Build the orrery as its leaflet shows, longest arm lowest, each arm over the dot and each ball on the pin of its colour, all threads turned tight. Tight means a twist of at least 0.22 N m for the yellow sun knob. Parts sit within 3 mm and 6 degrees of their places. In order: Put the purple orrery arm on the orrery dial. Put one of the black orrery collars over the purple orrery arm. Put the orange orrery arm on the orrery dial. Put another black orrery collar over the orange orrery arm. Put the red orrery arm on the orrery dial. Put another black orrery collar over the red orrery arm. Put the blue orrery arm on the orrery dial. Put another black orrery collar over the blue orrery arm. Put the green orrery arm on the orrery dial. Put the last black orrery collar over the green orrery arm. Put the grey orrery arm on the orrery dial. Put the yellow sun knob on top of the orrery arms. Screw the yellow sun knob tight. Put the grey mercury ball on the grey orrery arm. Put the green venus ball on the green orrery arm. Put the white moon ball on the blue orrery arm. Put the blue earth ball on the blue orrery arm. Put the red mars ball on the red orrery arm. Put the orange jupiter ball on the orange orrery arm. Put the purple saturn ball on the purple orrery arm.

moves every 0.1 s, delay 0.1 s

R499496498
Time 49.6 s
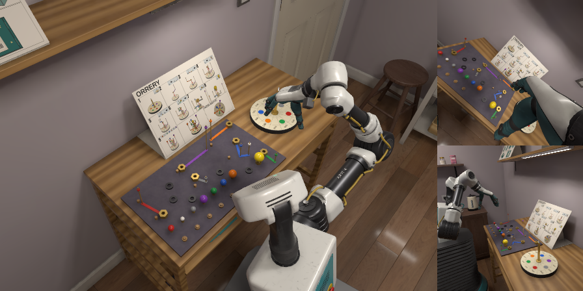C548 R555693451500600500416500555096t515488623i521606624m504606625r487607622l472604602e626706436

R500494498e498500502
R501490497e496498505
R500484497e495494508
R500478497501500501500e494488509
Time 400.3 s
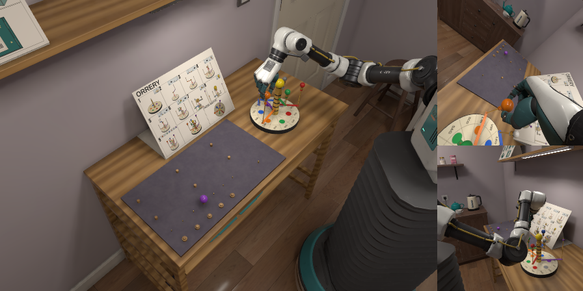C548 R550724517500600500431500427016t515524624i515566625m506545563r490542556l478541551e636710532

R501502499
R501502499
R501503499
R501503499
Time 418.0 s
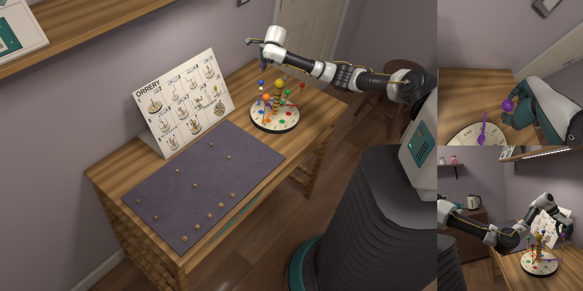C548 R552727573500600500496500600021t515521624i515570625m506545563r490542556l478542551e625707520

R501467498m500498508r500499506l501498505
R501457498m500500506r500499505l500500503
R501452499m500500504r500500504l500500503
R501455499r500500502l500500502
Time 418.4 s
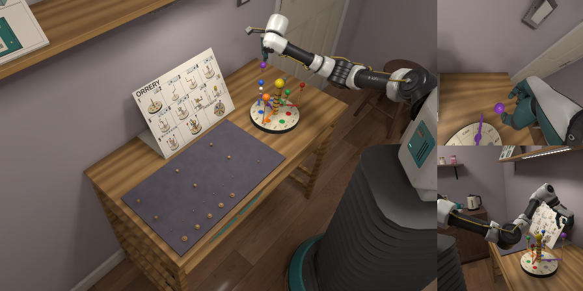C548 R552713573500600500496500600021t515521624i515572626m507543572r490540563l478540557e622703521

R501466499m500500502r500500502
R501476499
R501487499r500500502l501500501
R501493499
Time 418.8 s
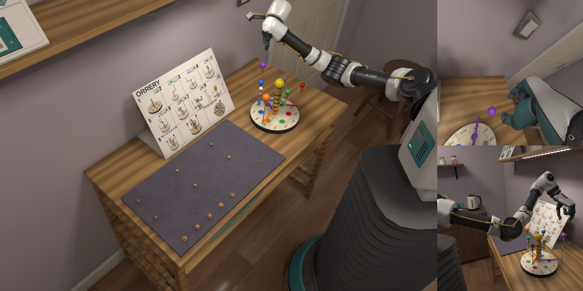C548 R552701573500600500496500600021t515521624i515572626m507543574r490540565l478540558e615698520

hold
Rl500499501
hold
R501498498
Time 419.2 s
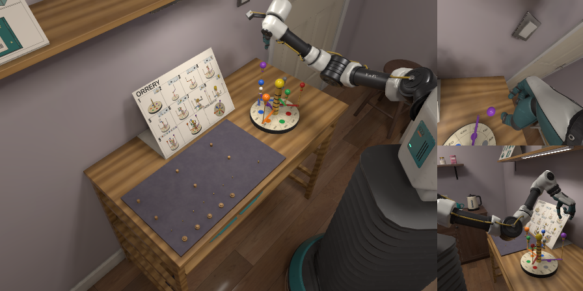C548 R552701573500600500496500600021t515521624i515572626m507543574r490540566l479539559e614698519

hold
hold
hold
hold
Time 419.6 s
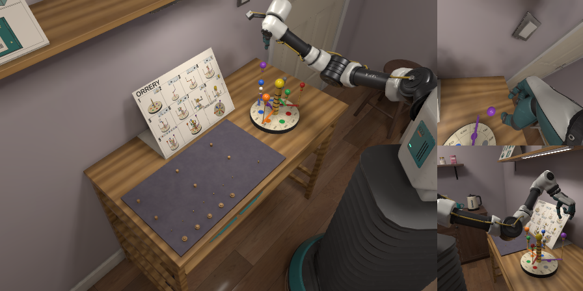C548 R552701573500600500496500600021t515521624i515572626m507543574r490540566l478539560e614698519

done
